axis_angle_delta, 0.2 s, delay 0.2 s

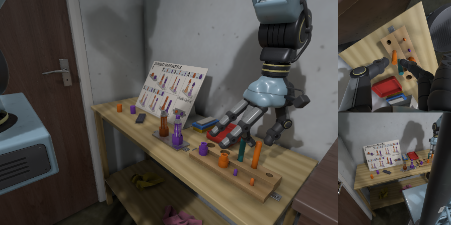R 629 -293 929, 0 0 -100, -83 55 0, 28, tips 0 -27 176, 30 122 159, 0 24 178, -30 125 157. Camera 134 -455 1179, 63 69 -36, 74 -67 1

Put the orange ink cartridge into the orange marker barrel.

position: -0.1 0.1 -0.4; rotation: -0.68 -0.73 -0.09 0.1; gripper: 2.6; thumb: 0.0 0.0 0.0; index: 0.0 0.3 -0.3; middle: 0.0 -0.1 0.0; ring: 0.0 0.0 0.0
